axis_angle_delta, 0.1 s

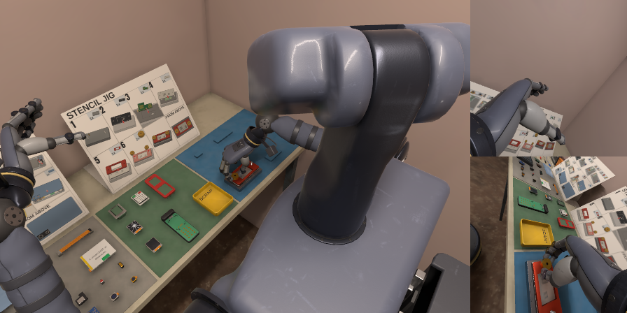R 447 -314 49, -1 -1 -100, 59 81 -1, 17, tips 14 32 123, 24 65 125, 6 63 125, -10 40 62, -21 40 56. L 587 74 441, 18 -98 -9, -95 -15 -29, 96, tips 15 12 123, 21 -106 124, 4 -106 125, -13 -107 122, -28 -104 102. Base. Camera -1 225 824, 46 -55 -70, -77 -64 0

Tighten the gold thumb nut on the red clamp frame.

right position: 0.0 0.2 0.1; rotation: 0.00 -0.03 -1.00 27.0; gripper: 0.2; thumb: 0.3 1.9 -0.6; index: -0.1 -1.0 -0.2; middle: 0.0 -1.1 -0.4; ring: 0.0 0.0 -0.2; little: 0.0 0.0 -0.1
left position: 0.0 0.0 0.0; rotation: -0.05 0.15 0.99 0.1
base: 0.0 0.0 0.0
